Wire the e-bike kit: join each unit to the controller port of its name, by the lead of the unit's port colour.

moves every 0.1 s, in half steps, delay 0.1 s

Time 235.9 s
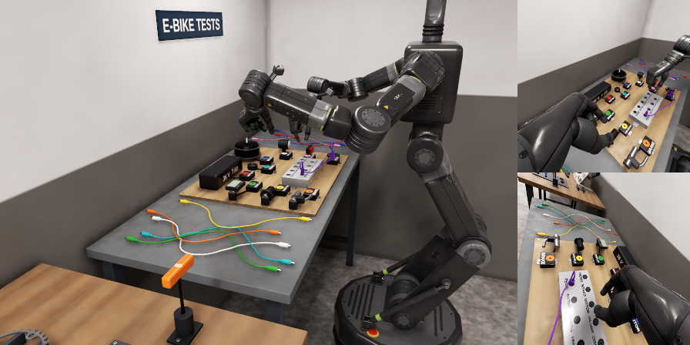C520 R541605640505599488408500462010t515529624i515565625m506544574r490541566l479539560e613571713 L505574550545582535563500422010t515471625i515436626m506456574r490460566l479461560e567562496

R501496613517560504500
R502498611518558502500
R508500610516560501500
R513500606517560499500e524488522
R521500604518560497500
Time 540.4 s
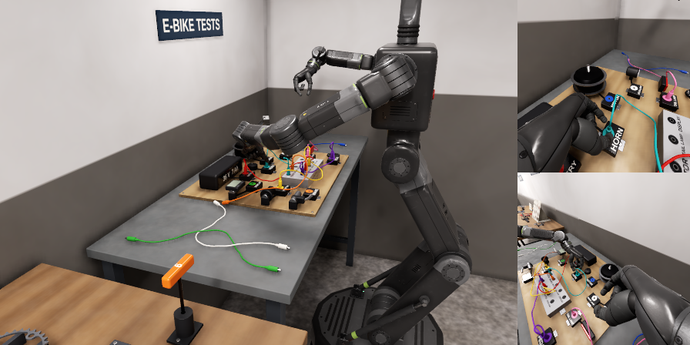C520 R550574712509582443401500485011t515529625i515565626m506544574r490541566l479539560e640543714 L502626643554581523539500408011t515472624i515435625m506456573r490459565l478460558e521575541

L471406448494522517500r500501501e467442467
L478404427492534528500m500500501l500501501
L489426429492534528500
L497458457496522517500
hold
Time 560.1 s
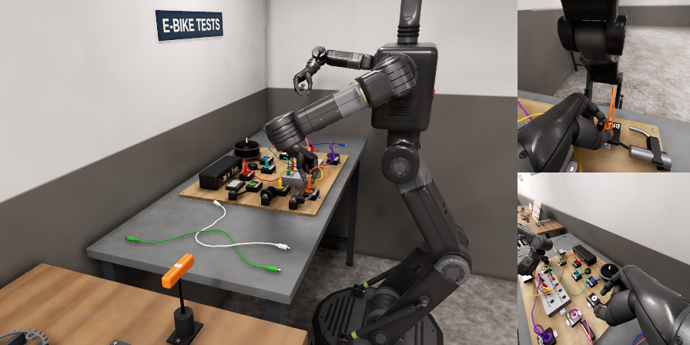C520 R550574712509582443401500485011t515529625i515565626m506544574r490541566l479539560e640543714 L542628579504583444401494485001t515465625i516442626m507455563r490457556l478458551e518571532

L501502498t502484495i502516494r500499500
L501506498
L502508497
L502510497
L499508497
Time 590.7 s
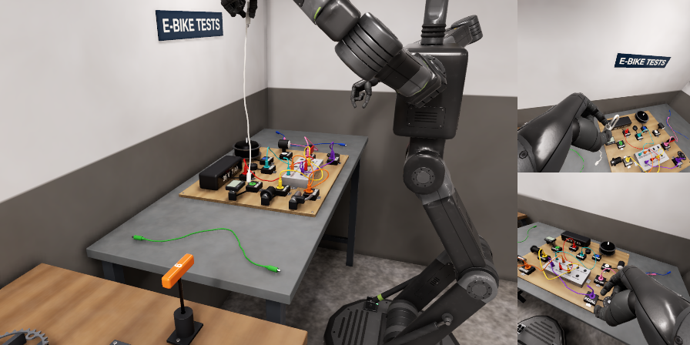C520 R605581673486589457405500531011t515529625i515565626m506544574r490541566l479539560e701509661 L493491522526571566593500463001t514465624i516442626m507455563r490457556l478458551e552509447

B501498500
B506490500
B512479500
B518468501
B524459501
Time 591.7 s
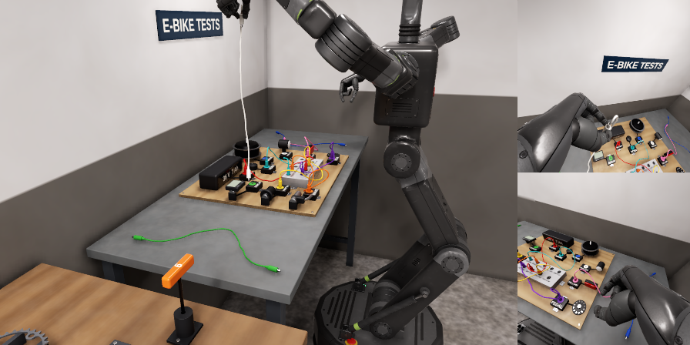C520 R598581714486589457405500531011t515529625i515565626m506544574r490541566l479539560e694509702 L487491563526571566593500464001t514465624i516442626m507455563r490457556l478458551e546509487

B532446501
Lt503492498 B527452501
B523461501
B517471501
B511481500
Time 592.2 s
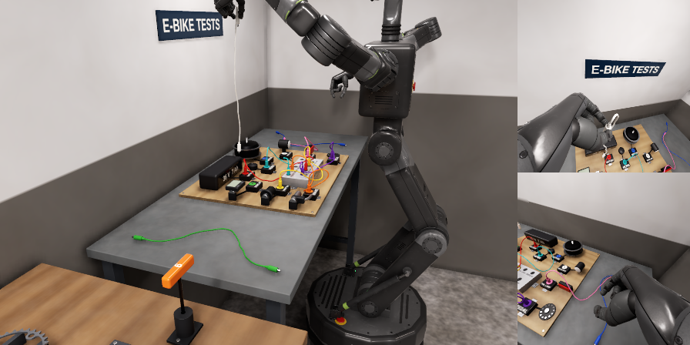C520 R593582741486589456405500531011t515529625i515565626m506544574r490541566l479539560e689508728 L482491590525571565593500464001t515465624i516442626m507455563r490457556l478458551e542509513

B505492500
hold
hold
hold
hold
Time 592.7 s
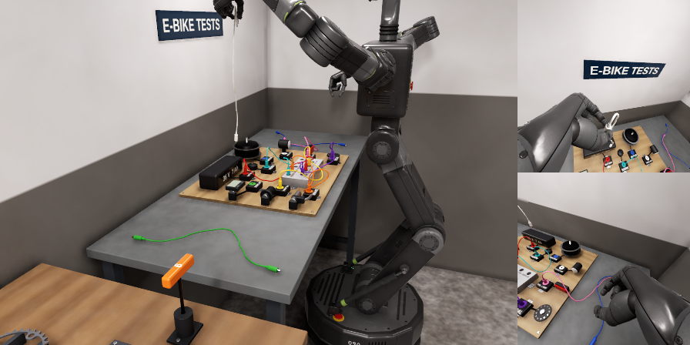C520 R593581741486589457405500531011t515529625i515565626m506544574r490541566l479539560e689509731 L482491589525570566593500464001t516465624i516442626m507455563r490457556l478458551e541509515

hold
Lt500492498
hold
hold
hold
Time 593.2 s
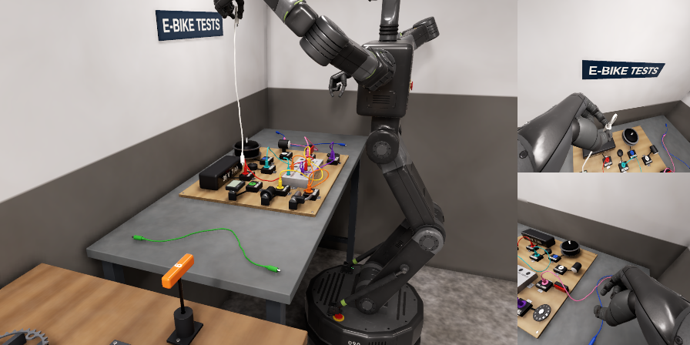C520 R593581742486589457405500531011t515529625i515565626m506544574r490541566l479539560e689509731 L482491591525571566593500464001t515465624i516442626m507455563r490457556l478458551e541509516

hold
hold
hold
hold
hold
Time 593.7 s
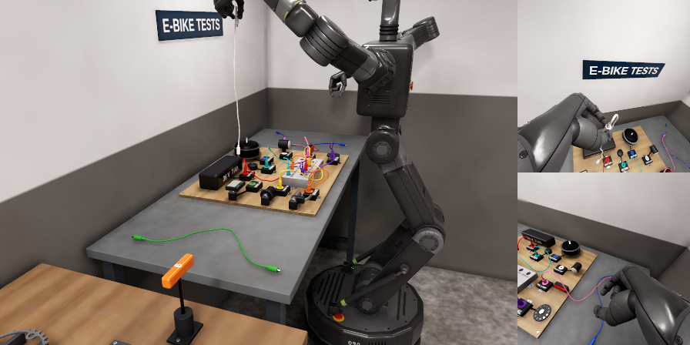C520 R593581742486589457405500531011t515529625i515565626m506544574r490541566l479539560e689509731 L482491590525571566593500464001t515465624i516442626m507455563r490457556l478458551e541509516

hold
hold
hold
hold
hold
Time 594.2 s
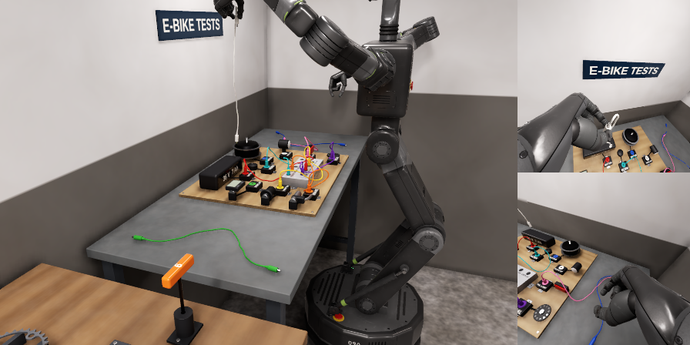C520 R593581742486589457405500531011t515529625i515565626m506544574r490541566l479539560e689509731 L482491590525571566593500464001t515465624i516442626m507455563r490457556l478458551e541509516

hold
hold
hold
hold
hold
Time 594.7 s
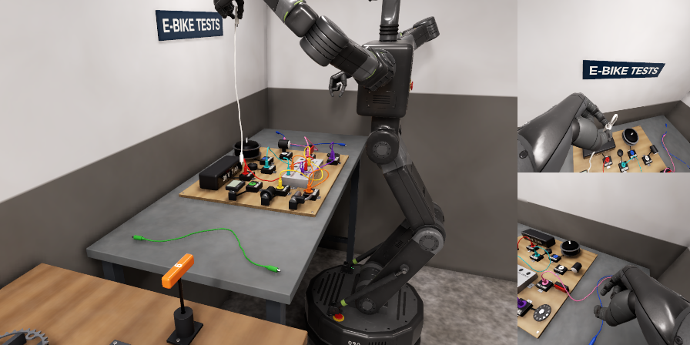C520 R593581742486589457405500531011t515529625i515565626m506544574r490541566l479539560e689509731 L482491590525571566593500464001t515465624i516442626m507455563r490457556l478458551e541509516

hold
hold
hold
hold
hold
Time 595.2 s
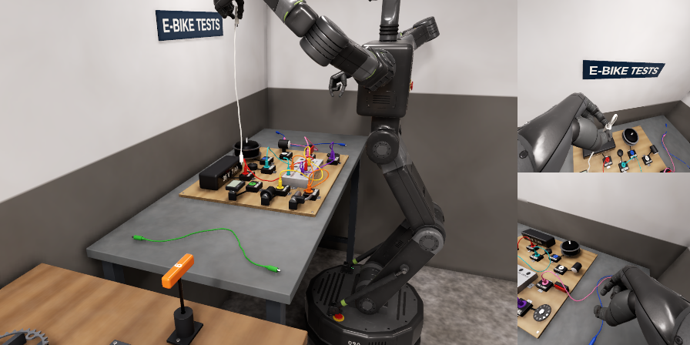C520 R593581742486589457405500531011t515529625i515565626m506544574r490541566l479539560e689509731 L482491590525571566593500464001t515465624i516442626m507455563r490457556l478458551e541509516

hold
hold
hold
hold
hold
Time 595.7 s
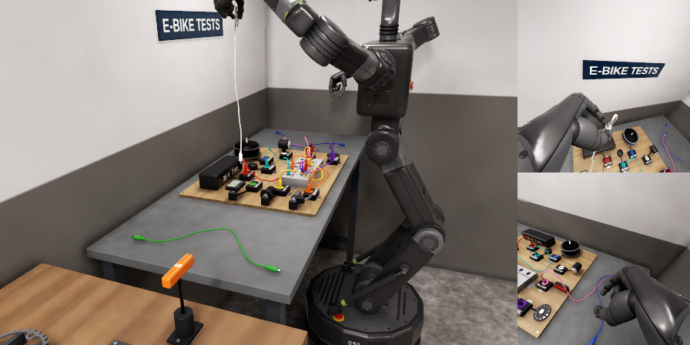C520 R593581742486589457405500531011t515529625i515565626m506544574r490541566l479539560e689509731 L482491590525571566593500464001t515465624i516442626m507455563r490457556l478458551e541509516

hold
hold
hold
hold
hold
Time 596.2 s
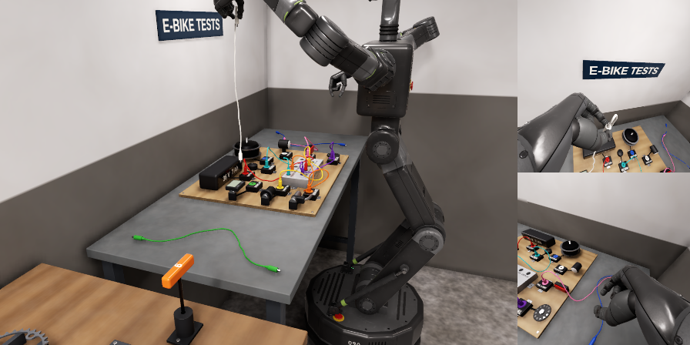C520 R593581742486589457405500531011t515529625i515565626m506544574r490541566l479539560e689509731 L482491590525571566593500464001t515465624i516442626m507455563r490457556l478458551e541509516

hold
hold
hold
hold
hold
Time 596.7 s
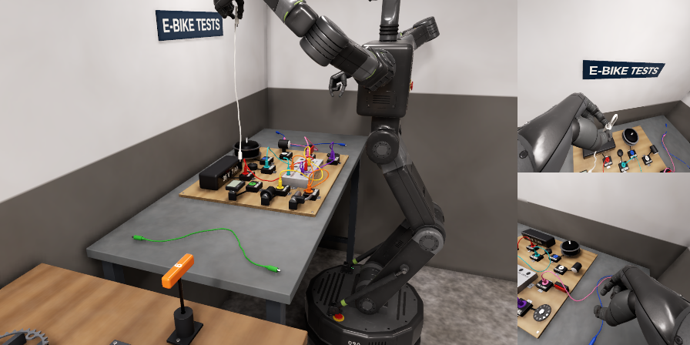C520 R593581742486589457405500531011t515529625i515565626m506544574r490541566l479539560e689509731 L482491590525571566593500464001t515465624i516442626m507455563r490457556l478458551e541509516

hold
hold
hold
hold
hold
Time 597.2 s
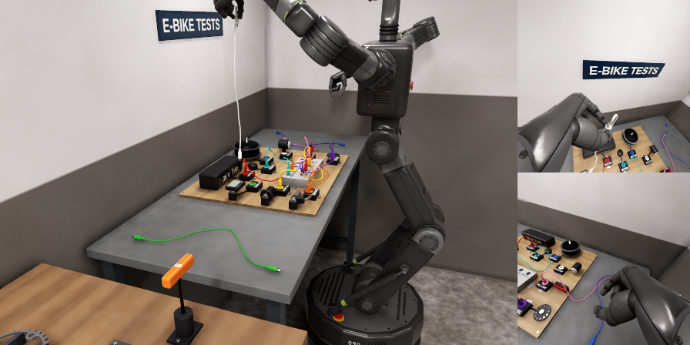C520 R593581742486589457405500531011t515529625i515565626m506544574r490541566l479539560e689509731 L482491590525571566593500464001t515465624i516442626m507455563r490457556l478458551e541509516

hold
hold
hold
hold
hold
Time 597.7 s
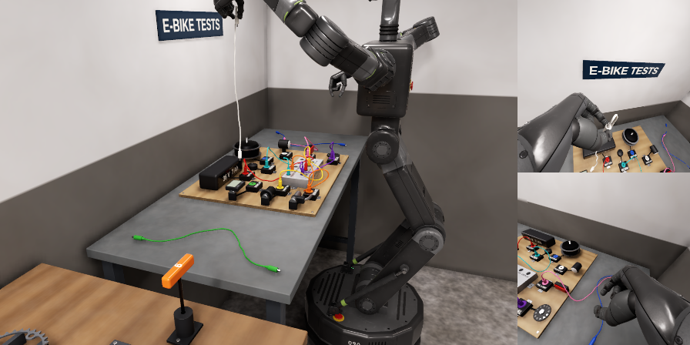C520 R593581742486589457405500531011t515529625i515565626m506544574r490541566l479539560e689509731 L482491590525571566593500464001t515465624i516442626m507455563r490457556l478458551e541509516

hold
hold
hold
hold
hold
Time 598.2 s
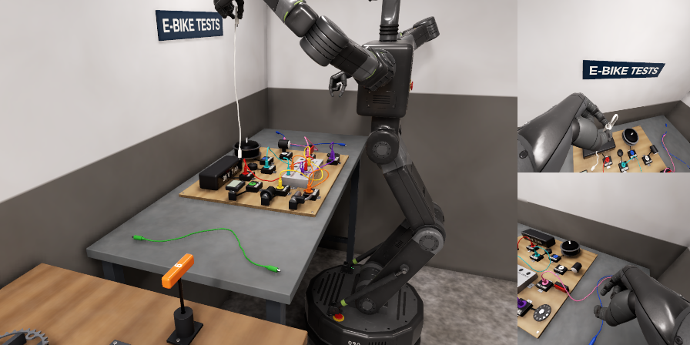C520 R593581742486589457405500531011t515529625i515565626m506544574r490541566l479539560e689509731 L482491590525571566593500464001t515465624i516442626m507455563r490457556l478458551e541509516

hold
hold
hold
hold
hold
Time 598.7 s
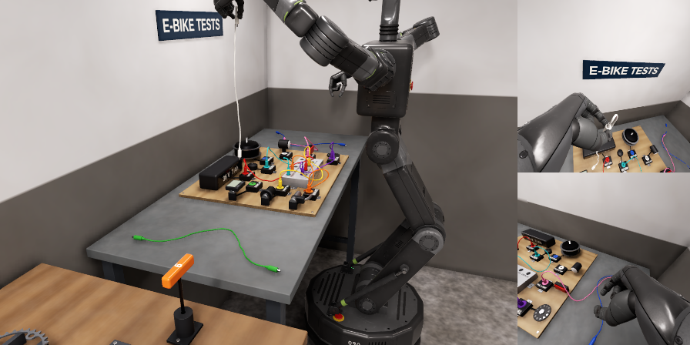C520 R593581742486589457405500531011t515529625i515565626m506544574r490541566l479539560e689509731 L482491590525571566593500464001t515465624i516442626m507455563r490457556l478458551e541509516

hold
hold
hold
hold
hold
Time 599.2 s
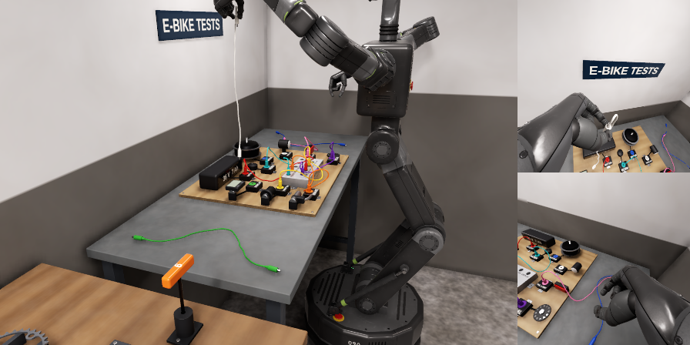C520 R593581742486589457405500531011t515529625i515565626m506544574r490541566l479539560e689509731 L482491590525571566593500464001t515465624i516442626m507455563r490457556l478458551e541509516

hold
hold
hold
hold
hold
hold
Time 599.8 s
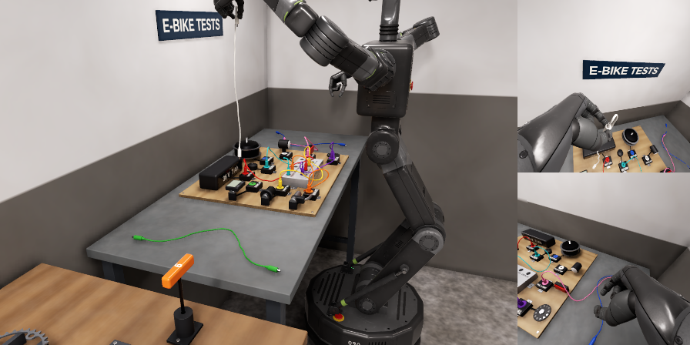C520 R593581742486589457405500531011t515529625i515565626m506544574r490541566l479539560e689509731 L482491590525571566593500464001t515465624i516442626m507455563r490457556l478458551e541509516

L506498523
L517498547
L527498569
L530498579
L534498591
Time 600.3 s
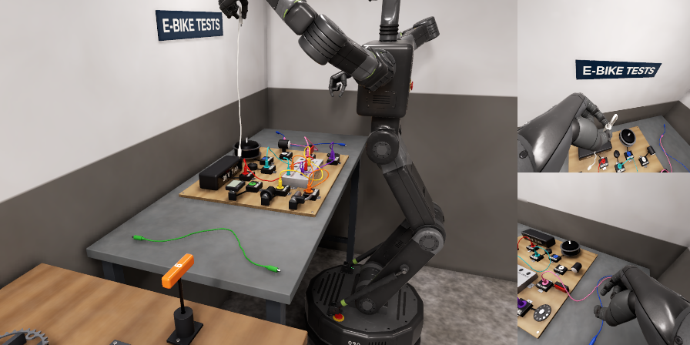C520 R593581742486589457405500531011t515529625i515565626m506544574r490541566l479539560e689509731 L487491601525571566593500464001t515465624i516442626m507455563r490457556l478458551e540507517

L539498599e492470523
L542498608
L547496616
L547498623
L546498627e483446560
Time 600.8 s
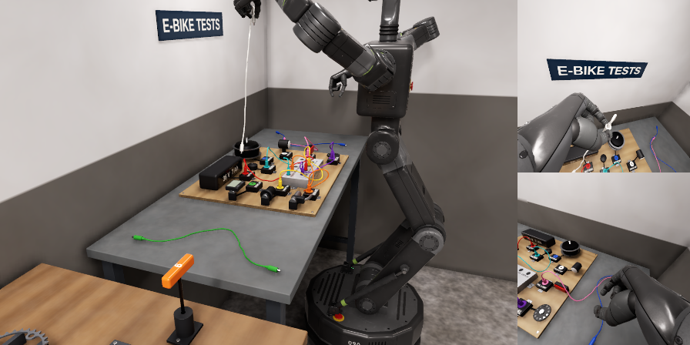C520 R593581742486589457405500531011t515529625i515565626m506544574r490541566l479539560e689509731 L498490627525571566593500464001t515465624i516442626m507455563r490457556l478458551e536499526

L543500632e483440570
L540498633e484440580
L536502633e485446590
L532502632t500492498e488448599
L526502633t500490497i502511496e490452608
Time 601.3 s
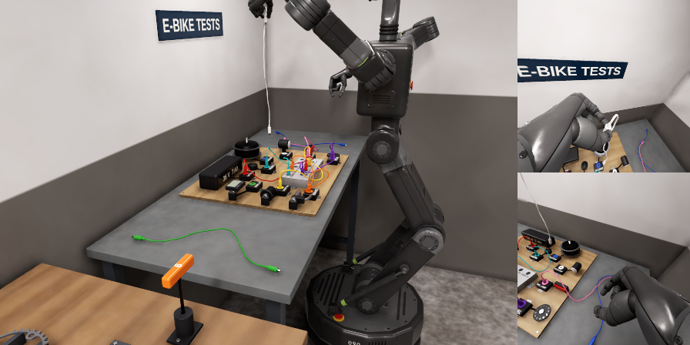C520 R593581742486589457405500531011t515529625i515565626m506544574r490541566l479539560e689509731 L508491660526571565593500464001t515465624i516442626m507455563r490457556l478458551e532485546

L522502633t500488496i502513495e493458614
L513506635t501487496i502514495e496468621
L509508634t502485495i503516494e500478626
L503510633t503483494i503517493e502488630
L499514630t503482494i503518493e505498629
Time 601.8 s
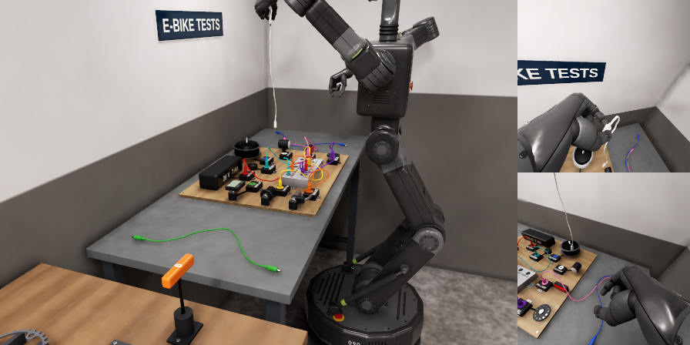C520 R593581742486589457405500531011t515529625i515565626m506544574r490541566l479539560e689509731 L512492693526571565593500464001t514465624i516443625m507455563r490457556l478458551e532478576

L495522625e507510626
L494532617e509520620
L492542604e509528608
L491552592e501540594
L495564578e490558582
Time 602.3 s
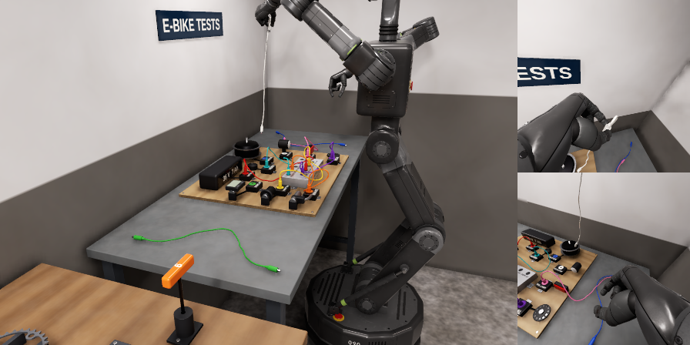C520 R593581742486589457405500531011t515529625i515565626m506544574r490541566l479539560e689508731 L511501721526571565593500464001t514464624i516443625m507455563r490457556l478458551e533483603

L499572564e479570565
L508578546t503485495i503515494e477568547
L515584531t503491497i502510496e478558531
L527590513500502500500t502493498i501508497e474556512
L534594498499506502500e469554497
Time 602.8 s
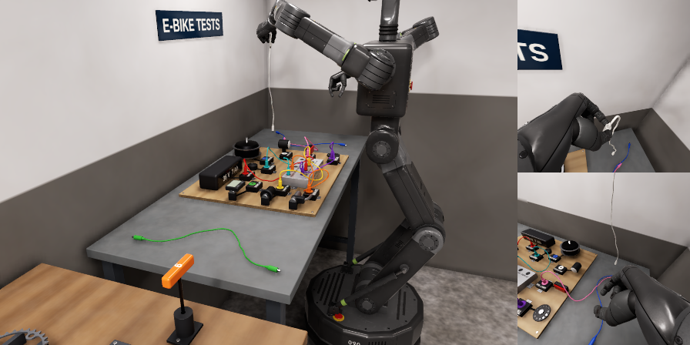C520 R593581742486589457405500531011t515529625i515565626m506544574r490541566l479539560e689508731 L515523733526571565593500463001t514465624i516443625m507455563r490457556l478458551e527498613

L539600484498516503500
L541604474496526502500
L550602459493536503500
L564594448493540503500e468538461
L581582438492542505500
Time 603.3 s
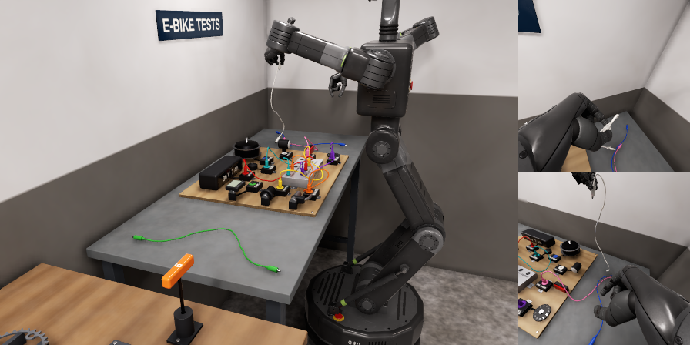C520 R593581742486589457405500531011t515529625i515565626m506544574r490541566l479539560e689508731 L526545726537574556583501444001t514465624i516443625m507455563r490457556l478458551e518510606

L587576432492542505500t502490497i502510497
L574584426491546506500t502488496i502512496
L544594424493548507500t502486495i502513495e474550455
L503606428493548507500t502484495i502515494e475562453
L470610433495544508500t503483494i503517493
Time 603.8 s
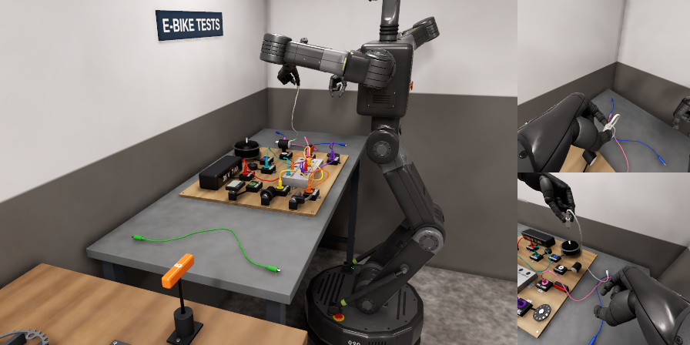C520 R593581742486589457405500531011t515529625i515565626m506544574r490541566l479539560e689508731 L541567708550580534556500417001t515465624i516443625m507455563r490457556l478458551e512521594

L445612438496542507500t503482494i503518493
L436610440496542507500t502488496i502512496
L434610443497540508500t502492498i501508498
L439612447499538509500i502509497
L446620451499532509500t502490497i502511496
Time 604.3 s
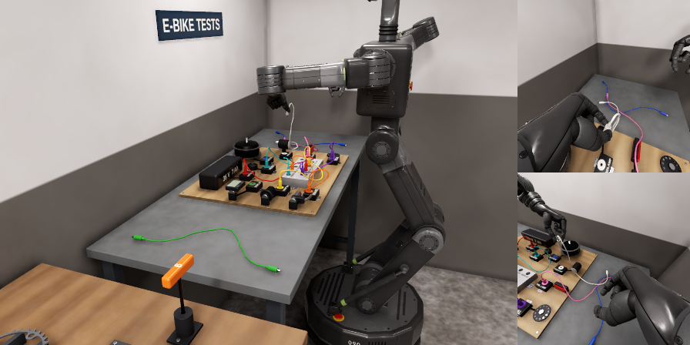C520 R593581742486589457405500531011t515529625i515565626m506544574r490541566l479539560e689509731 L527594694554583515527500404001t515465624i516442626m507455563r490457556l478458551e510547585

L454622456498524506500t501487496i502513495e517580499
L465616466500514504500t502485495i502514495e518566502
L475602477t502483494i503516494
L484580485t503481493i503517493
L490554489t503482493
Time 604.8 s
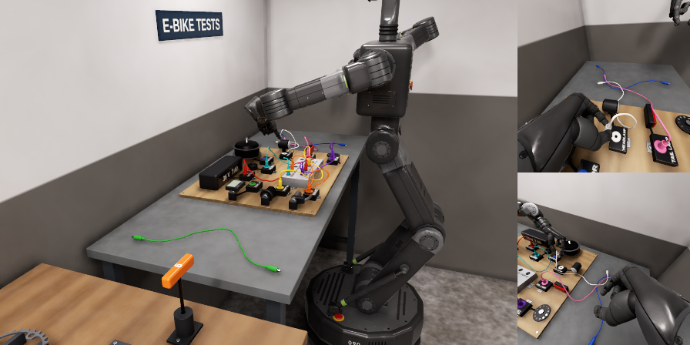C520 R593581742486589457405500531011t515529625i515565626m506544574r490541566l479539560e689509731 L519621686553584508516500401001t515465624i517443626m507455563r490457556l478458551e514564585

L494526494t502485495i502515494
Lt502491497i502510496
Lt501493498i501508497
hold
Lt502492498
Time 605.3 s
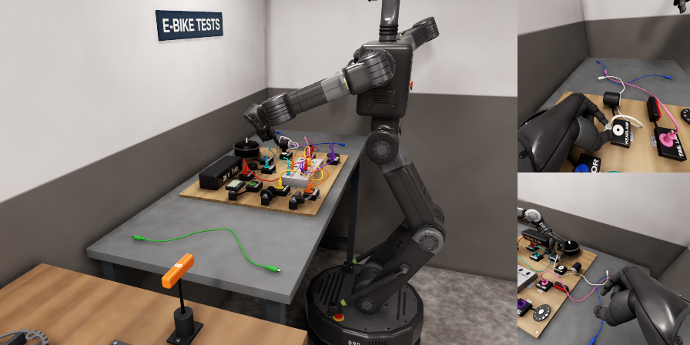C520 R593581742486589457405500531011t515529625i515565626m506544574r490541566l479539560e689509731 L518624686552585509516500401001t515465624i516443625m507455563r490457556l478458551e515566585

hold
hold
hold
hold
L500498496
hold
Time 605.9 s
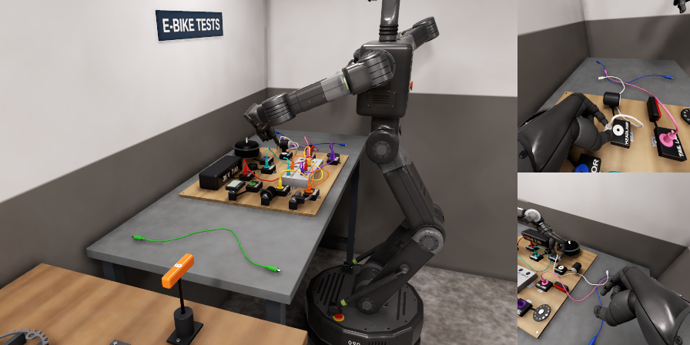C520 R593581742486589457405500531011t515529625i515565626m506544574r490541566l479539560e689509731 L518624686552585509516500401002t515466624i516443625m507455563r490457556l478458551e515566585

hold
hold
L508502503500500493500
L516508508503500485500
L524512511504500476500
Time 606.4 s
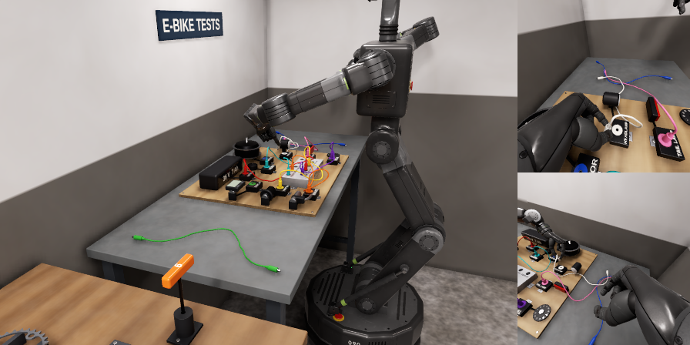C520 R593581742486589457405500531011t515529625i515565626m506544574r490541566l479539560e689509731 L520625686556582509516500401002t515466624i516443625m507455563r490457556l478458551e516568585

L524512511504500476500
L521512509502500478500
L517510506504500483500
L509504504502500489500
hold
